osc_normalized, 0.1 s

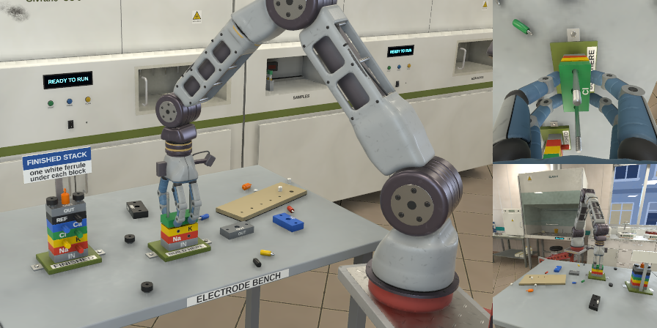R 678 -379 86, 0 2 -100, -32 95 2, 34, tips 18 -24 146, 18 26 147, -18 26 146, -18 -24 146. Base. Camera 900 1036 699, -24 -91 -32, -97 25 3

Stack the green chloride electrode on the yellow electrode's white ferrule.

[-0.002, 0.000, -0.003, 0.000, 0.000, 0.000, 0.70, 0.000, 0.000, 0.000, 0.000, 0.000, 0.000, 0.000, 0.000, 0.000, 0.000, 0.000, 0.000, 0.000, 0.000, 0.000]
